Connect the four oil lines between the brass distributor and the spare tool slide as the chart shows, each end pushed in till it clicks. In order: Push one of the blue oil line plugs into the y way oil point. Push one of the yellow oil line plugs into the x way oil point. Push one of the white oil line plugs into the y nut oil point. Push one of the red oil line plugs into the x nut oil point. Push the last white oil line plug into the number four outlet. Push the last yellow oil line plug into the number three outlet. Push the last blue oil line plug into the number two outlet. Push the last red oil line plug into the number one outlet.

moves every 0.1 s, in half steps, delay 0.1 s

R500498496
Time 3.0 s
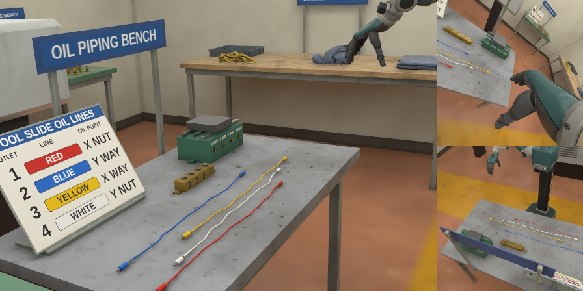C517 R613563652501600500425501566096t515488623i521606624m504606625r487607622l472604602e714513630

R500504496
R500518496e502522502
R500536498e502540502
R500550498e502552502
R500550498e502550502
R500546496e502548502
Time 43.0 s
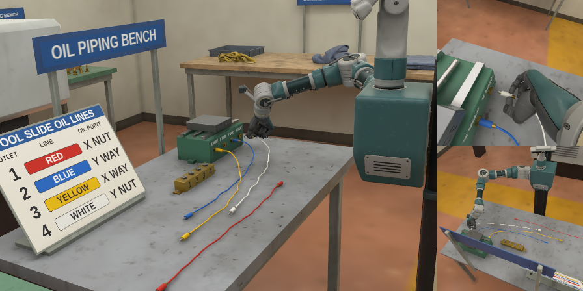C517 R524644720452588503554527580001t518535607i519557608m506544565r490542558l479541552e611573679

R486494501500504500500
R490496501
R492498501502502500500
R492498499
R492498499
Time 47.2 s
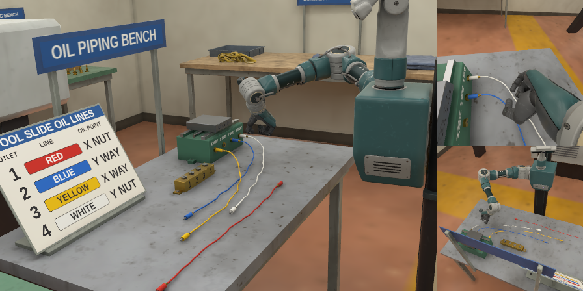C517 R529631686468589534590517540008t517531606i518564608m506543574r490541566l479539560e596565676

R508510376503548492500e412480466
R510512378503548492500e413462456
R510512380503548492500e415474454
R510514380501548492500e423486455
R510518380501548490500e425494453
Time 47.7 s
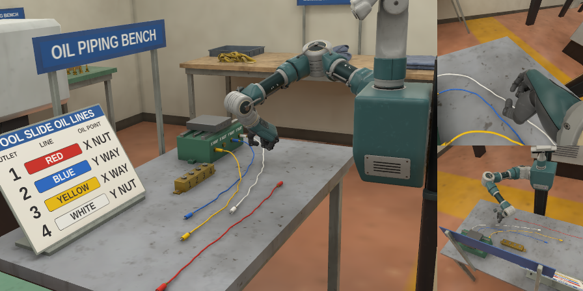C517 R532633657490589545599510501008t517531606i518564608m506543574r490541566l479539560e576560666

R510520382501548490500e431502454
R510524382499548492500
R509530384499548492500
R509532386499548492500
R507532392497544492500
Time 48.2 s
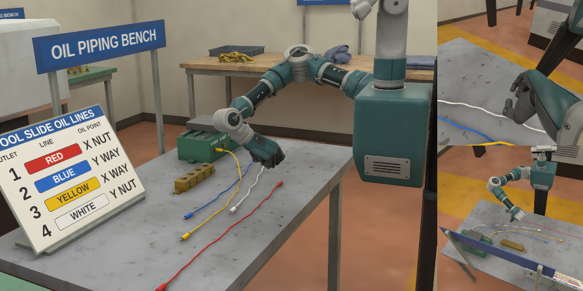C517 R535639629516588544592503461008t517531606i518564608m506543574r490541566l479539560e561564656

R507522428496530496500
R502510468
hold
hold
R500500496500500500500
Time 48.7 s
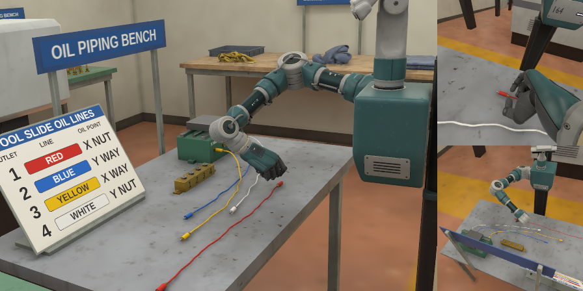C517 R536642620523588540586500449008t517531606i518564608m506543574r490541566l479539560e558567654

R508508499
R520524501500498500500
R528536504
R526538502500498500500
R520532499500498500500
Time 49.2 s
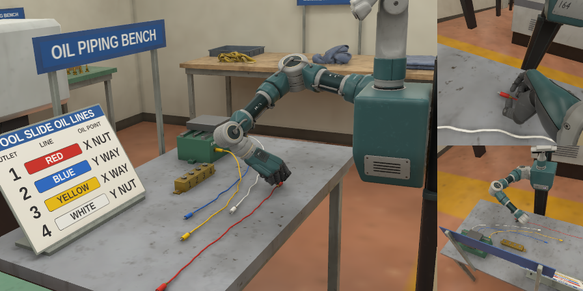C517 R540648621523588541587500450008t517531606i518564608m506543574r490541566l479539560e559570656

R512526499
R506522498
R502520498
R502516498
hold
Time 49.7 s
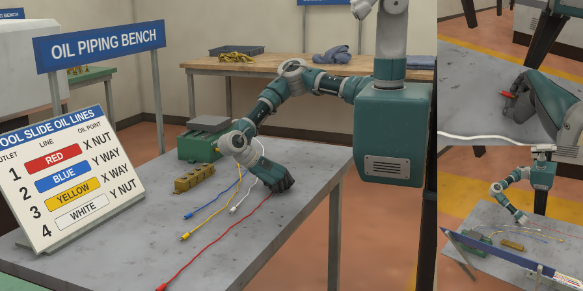C517 R541653621523588541587500451008t518531606i518564607m506543574r490541566l479539560e558573656

hold
Ri500500501
hold
Rt500502501i500498501
Rt499504501i500496501
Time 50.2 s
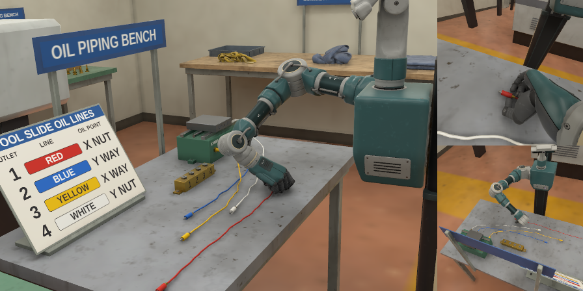C517 R541653621523588541587500451008t518531606i518564607m506543574r490541566l479539560e559573656

hold
Rt499503500i500496501
Ri500496501
Rt499502500i500496501
Rt499499500i500499500
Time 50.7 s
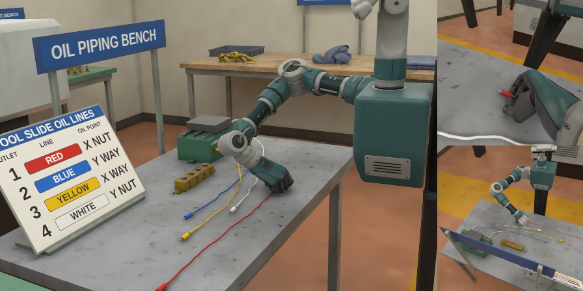C517 R541653621523588541587500451001t518534606i518558607m507543574r490541566l479539560e559573656

Rt500503499i501497499m500500499r500500499l500501498
Rt500506498i501495498m500500497r500500497l500500497
Rt500506498i501494498l501500497
Rm500500497r500500497l501500497
Rt500506498m500500497r500500497
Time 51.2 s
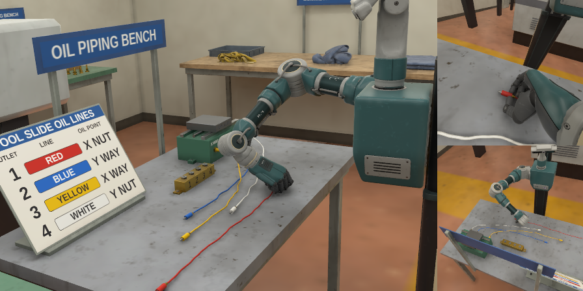C517 R541653621523588541587500451000t519535605i519557606m507543570r490541563l479539556e559573656

Rm500500497l500500498
Rm500500497r500500497l500500498
hold
Rm500500497r500501497l500501498
R500500498
R500492498
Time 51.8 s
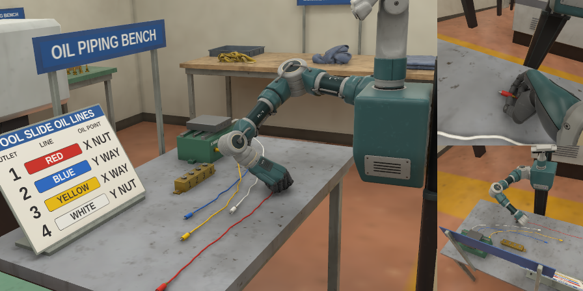C517 R541653621523588541587500451000t519536605i519557607m507543565r490541558l479540553e559573656

R500484502500498500500m500501498r500501498l500501499
R500480506500494500500t500505498
R493474522502484502500t500503499i500496499m500501499r500501499l500501499e504476500
R483466547502468506500t500502499i500497499m500501501r500501500e512466505
R476460569501456508500m500500502r500500501l501500501e521460511
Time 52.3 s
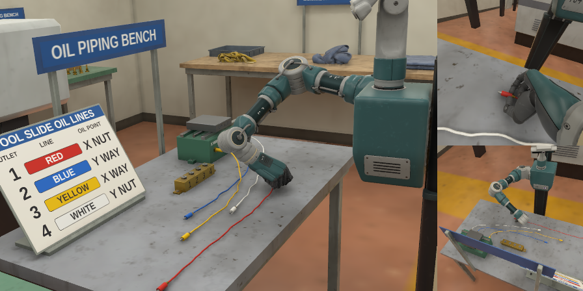C517 R540649624519589542591501458001t518535606i518557608m507544563r490542556l478541551e560568657

R475458581499450508500r500500502
R475460583501446508500t501504498i501496498
R473462584501446510500r499500500
R472470586499446510500t500505498i501495497m500500499r499501499l500500499
R470482590497446510500t500506498i501494497r500501498
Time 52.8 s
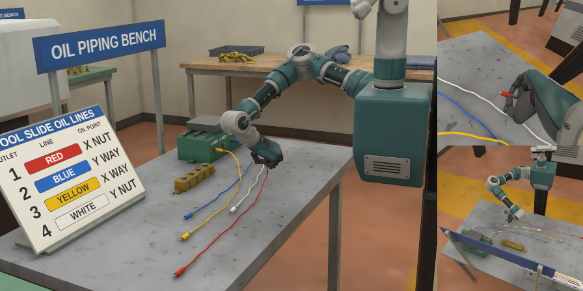C517 R532639645491589544600509501001t518535606i519557608m507544565r490542558l479541552e570560662

R468496592497446508500t500506497m500501498
R468504594497446508500t501507497i501494497
R468510596495446508500i501493497l500501500e558498530
R468510598494446508500e566512534
R466510598494446508500e572534539
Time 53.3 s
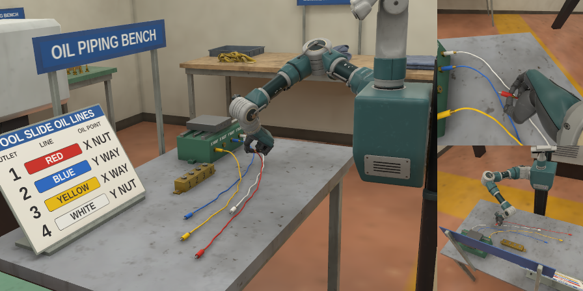C517 R523640669467590530588517545001t518535606i519557608m507545563r490543556l478542551e585559670

R466512598495448508500e572552539
R466510588495452508500e558542528
R465508570496460506500
R463506548498468506500
R462506532498474504500
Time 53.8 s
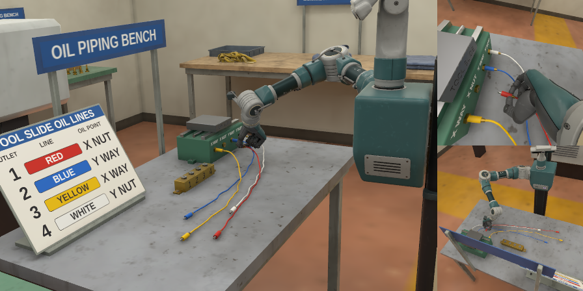C517 R514642690455589509562524575001t518535606i519556608m507545563r490543556l478542551e596567676

R469504518498480504500
R484502507
Rt501506497i501494496
Rt501504499i501496498
Rt500503499i500497498m500499501r500500501l501499501
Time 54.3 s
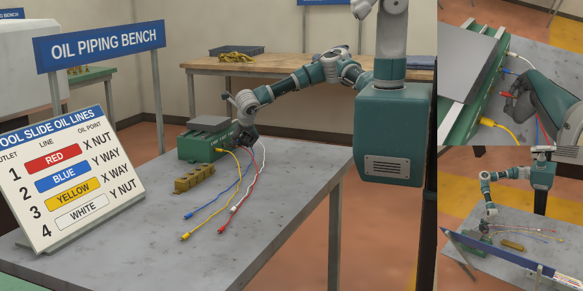C517 R509643693452588503553526581001t518535606i519556608m507545563r490543556l478542551e596568676

R500498498m500499502r500499501
R494498502i501497498m500499502r500499501
R490498503500502500500m500500502r500499501l500500501
R488500503
R490498503
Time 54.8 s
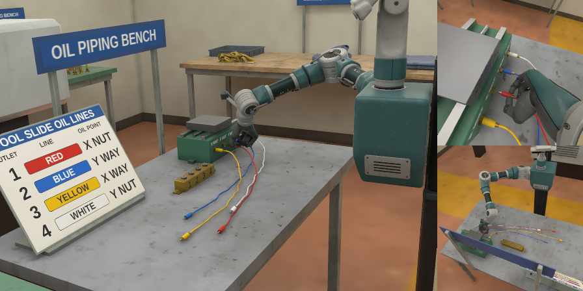C517 R507643694452588503553527580001t518535607i519557608m507544565r490542558l478541552e594568676

R490498501
R492496501500500500500
hold
R496498500t501504498i500496498
Rt502505498m500500499
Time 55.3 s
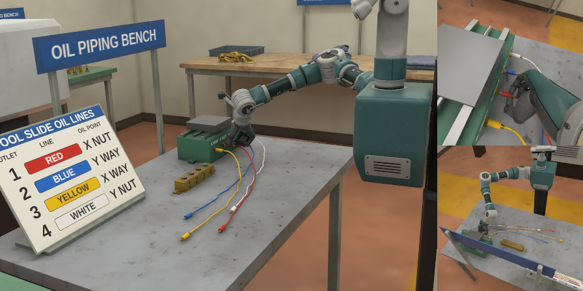C517 R506643695452588503554527580001t517535606i519557607m507544566r490542558l478541553e593568675

Ri501495498m500500498r499501499l500500499
Rt502506497i501494497r499501498
R498498500t502512494i502489494r500500499
R494498502t504518489i504483489m500500501
R490498503t504521487i505481486m500501500
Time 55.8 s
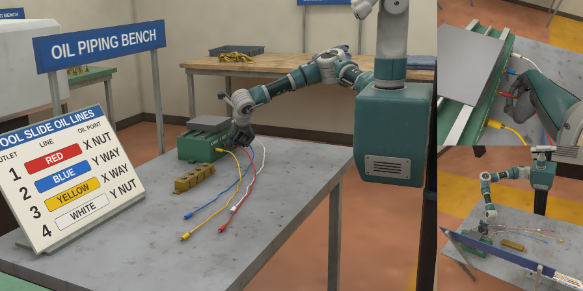C517 R505643695452588503554527580000t517536606i519557607m507544564r490542557l478541552e592568675

R488498503r500501499
R486496505m500500499
R486496505i505480486l500501499
R484496507m500500499
R482496507
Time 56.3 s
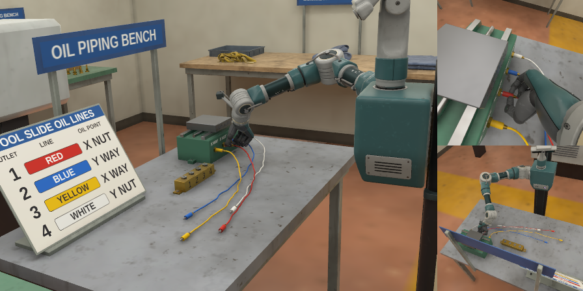C517 R504643696452588503554527580000t516536605i519557607m507545563r490543556l478542551e590569675

hold
R486494505
hold
hold
R492496503t504516491i504484490
R494496502t501505497i501494497
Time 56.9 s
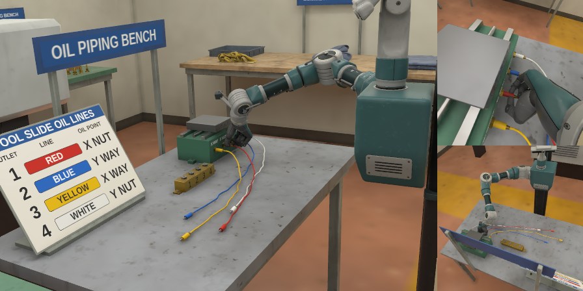C517 R503643696452588503554527580000t515537605i518557608m507545563r490543556l478542551e590569674

R498496500t500499500i500501500
R500496498t500498500
R504492496t501498501i500502500
R510484497t501497500i500502500
R514474497t500496501i499503500
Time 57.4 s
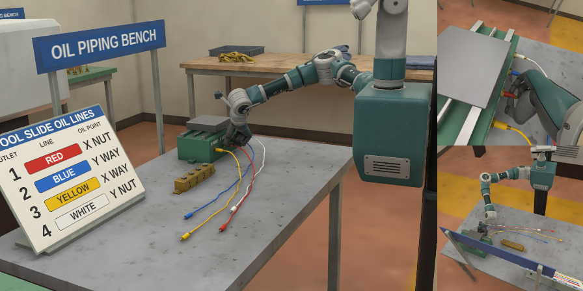C517 R503642696452588503553527580004t515534605i518560608m507545563r490543556l478542551e591568675

R516468499t500498500i499504500m500499502r500499501l500499501
R520458497500498500500t501499501m500499505r500500503l501498504
R525450490500494500500t502499501m500498507r500499504l500499503
R523456457502482500500m500499507l501499505e534476504
R519468425506468498500t501499500m500500506r500497504l500500503e534482504
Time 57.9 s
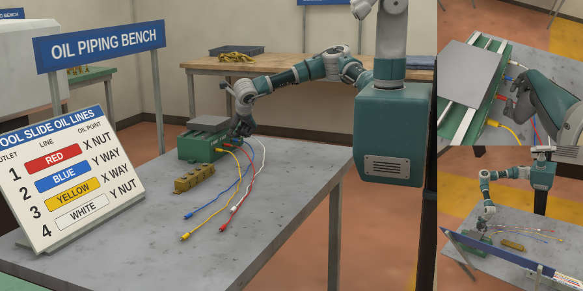C517 R508632693452588501549527583008t517531606i518564608m507543570r490542560l478540555e599564676

R510484398508456499500r500498504l500500503e526490504
R505496388508452499500l500500502e518496503
R499502386508450501500r500500502e506496500
R499502384508448501500r500500502e498496498
R499502384506448500500l501499501
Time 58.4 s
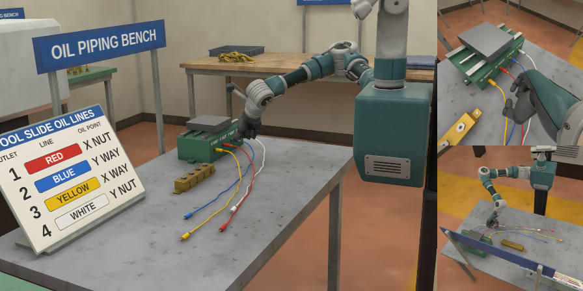C517 R509631666454588488511519597008t517530606i518564608m507543574r490540565l478540558e602562676

R501502384506448500500
R499504384506448502500
R499506384508448503500
R499510384508450505500e468498492
R501510386506450504500e467494490
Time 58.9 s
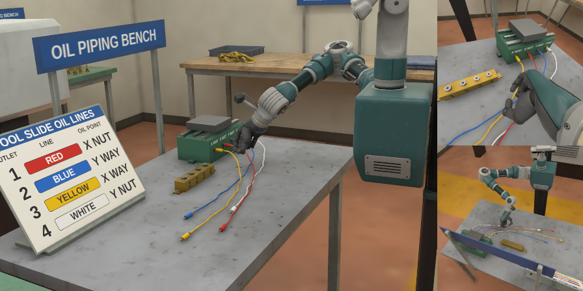C517 R509632637462589475467513594008t517530606i518564608m507543574r490540566l479539559e596561675

R501510384506450504500e463494490
R499510384506448506500e457500485
R499514384504448506500
R499518386504450506500
R499522386504450506500
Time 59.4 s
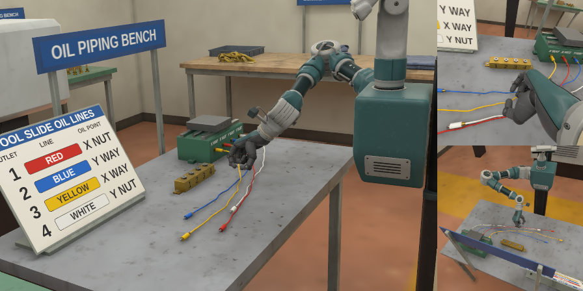C517 R510635608471589464430506571008t517530606i518564608m507543574r490540566l479539559e584561671

R499526386504450506500e438518474
R501526386501450508500e438520468
R501524394501454508500e442520468
R500518430502470506500
R500506472500488502500
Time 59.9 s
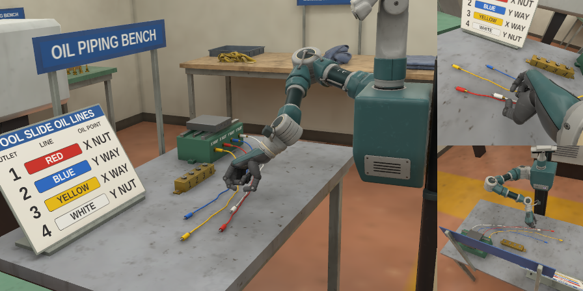C517 R510642582482588457408500539008t517530606i518564608m507543574r490540566l479539559e568566663

hold
hold
hold
R488518493
R479536491
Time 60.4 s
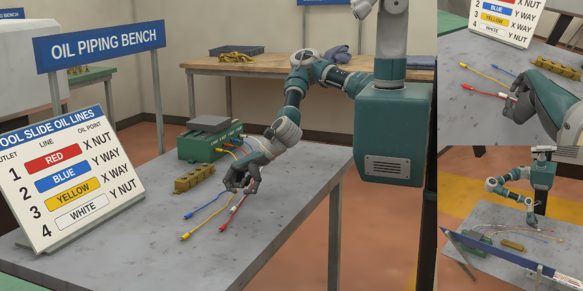C517 R509642582482588456408500538008t517530606i518564608m507543574r490540566l479539559e568567663

R477544490500498500500
R482536493
R490526495
R494518498
R494512500
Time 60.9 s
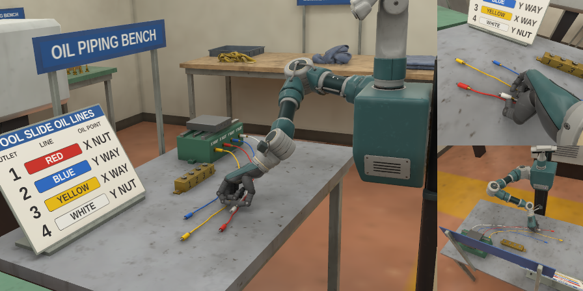C517 R505651580483588456407500537008t517530606i518564608m507543574r490540566l479539559e564574661

R492508501
R488504503
R486504503
R490508501
R496510500
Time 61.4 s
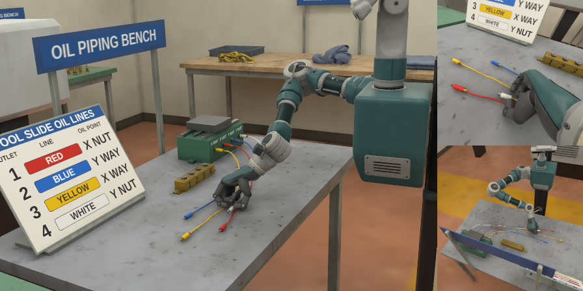C517 R502652581482588456407500537008t517530606i518563607m507543574r490540566l479539559e564575661

R498510500
hold
hold
Rt499500501
hold
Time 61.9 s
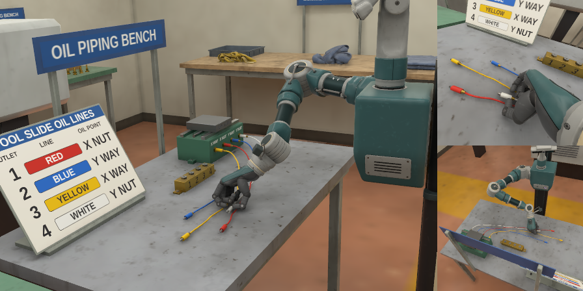C517 R502653582482588456407500537007t518530606i518563607m507543574r490540566l479539559e564575661

Rt499500502i500502502
hold
Rt499505501i500496501
R500510498t499505500
Rt499500500i500495500
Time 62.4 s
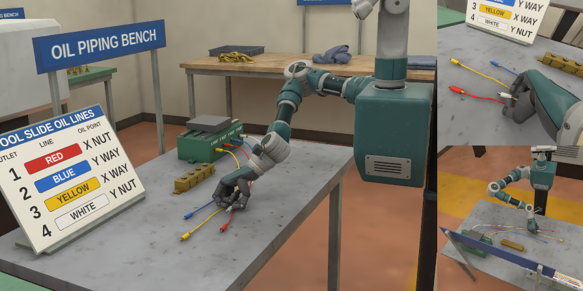C517 R501652582482588456407500537003t519533606i518560608m507543574r490540566l479539559e564575661

Ri501495500
hold
Ri500496501
Rt499500500i500500501
Rt499503499i500498499m500500499r500501499l500500499
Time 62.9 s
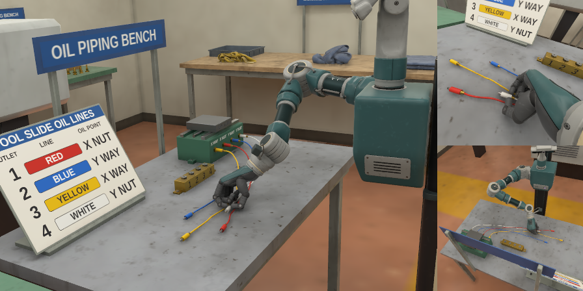C517 R501653582482588456407500538002t519532605i519555607m507543574r490540566l479539559e564575661

Rt500506498i501495497m500500497r500500497l500500497
Rt500507498l501500497
Ri501493497m500500497r500500497
Rm500500497r500500497l501501498
Rm500500497r500500497l500500498
